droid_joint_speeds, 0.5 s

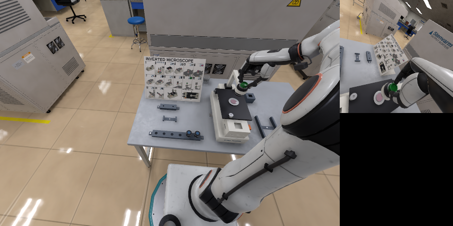R joints 37 7 94 15 91 -118, 546 -179 1023, 6 4 -100, 71 70 7, 14, tips 22 42 176, 22 90 178, 10 64 89, -14 62 79, -31 60 72. Torso joints 377. Base. Camera 15 162 1435, 59 5 -80, 9 -100 0

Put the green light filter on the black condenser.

[0.00, 0.00, 0.00, 0.00, 0.00, 0.00, 0.88, -0.001, -0.020, 0.004, -0.001, 0.014, 0.003, 0.000, 0.000, 0.000, 0.000, 0.000, 0.000, 0.000, 0.000, 0.000, 0.000, 0.000, 0.000, 0.000]
